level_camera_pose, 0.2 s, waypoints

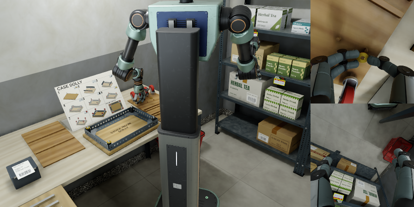R 572 674 1611, 0 100 0, -94 0 34, 126, tips 0 -75 146, 12 74 147, -12 74 147. L -162 872 1713, 0 100 0, -53 0 -85, 14, tips 0 18 129, 12 -13 131, -12 -13 131. Base. Camera 895, -3 46 89, 100 6 0
R643668653500600500406500534126t500500500i500500500m500500500 L459718678500600500447500415014t500500500i500500500m500500500 B500500500

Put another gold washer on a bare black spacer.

L455712668500600500441500419000t500496499i500503499m500503499
